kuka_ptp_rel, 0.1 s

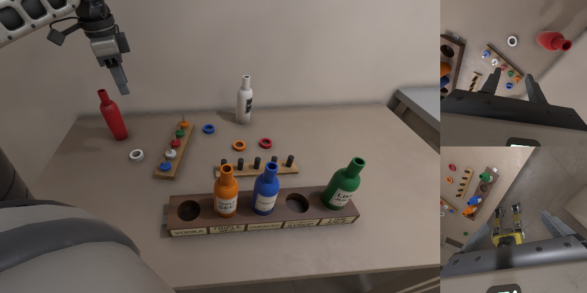R joints 158 26 -125 82 -34 103 -137, 371 -159 1302, 0 0 -100, 0 -100 0, 110. L joints 81 89 -70 87 -88 99 -34, 363 543 1027, 4 -4 -100, 53 85 -1, 52. Torso joints 424. Base. Head 36 45. Camera 106 48 1299, 57 42 -71, 59 -81 0

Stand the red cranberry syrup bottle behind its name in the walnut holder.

L: PTP_REL {A1 -0.11, A2 -1.70, A3 0.60, A4 -7.44, A5 -2.24, A6 0.49, A7 -8.49}
